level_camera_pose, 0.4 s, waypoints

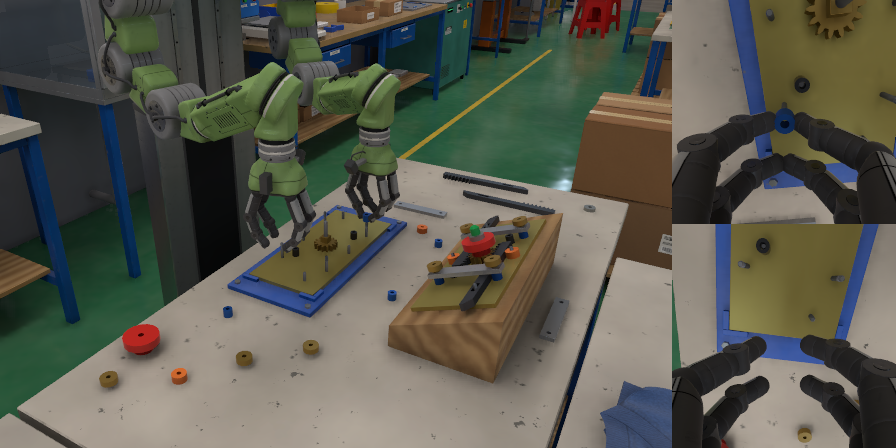R -94 487 908, 0 100 0, 93 0 -36, 26, tips 18 -21 146, 18 21 147, -18 21 147, -18 -21 147. L 76 529 1100, 0 100 0, -79 0 61, 9, tips 18 13 146, 18 -13 146, -18 -6 144, -18 6 144. Base. Camera 598, 0 45 89, 100 0 0
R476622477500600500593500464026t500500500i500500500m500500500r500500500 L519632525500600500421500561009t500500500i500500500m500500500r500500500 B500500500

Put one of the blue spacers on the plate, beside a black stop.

L519634525500600500421500561001t500489495i500517493m500510495r500490495
